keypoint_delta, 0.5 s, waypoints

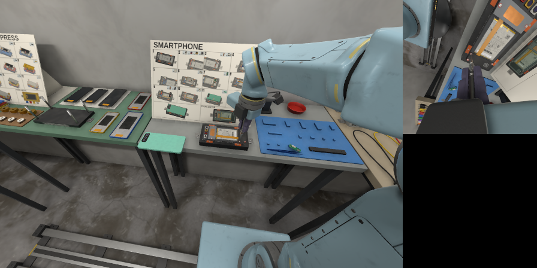R 136 328 347, 0 100 -1, -53 1 85, 7. Base. Head 8 46. Camera 427, 0 72 70, 100 0 0

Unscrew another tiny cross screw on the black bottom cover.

R502494500496501507499501492 B500500500
